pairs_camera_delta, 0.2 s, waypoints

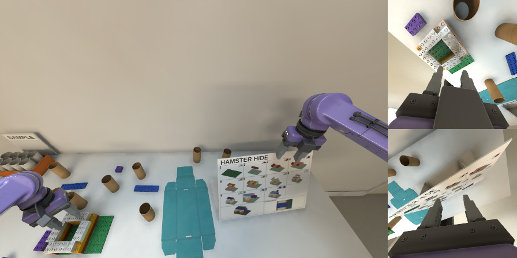R 346 99 496, 0 74 68, 97 15 -17, 51. L -456 328 490, 10 81 58, 74 -45 49, 45. Base. Camera 717, 0 -74 -68

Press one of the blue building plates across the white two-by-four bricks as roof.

R: position x=+0 y=+0 z=+0 rotation rx=+0.0 ry=+0.3 rz=+0.1 grip=+1 | L: position x=+40 y=-22 z=+26 rotation rx=+2.1 ry=+22.1 rz=+21.5 | base forward=+0 left=+0 turn_left=+0.0
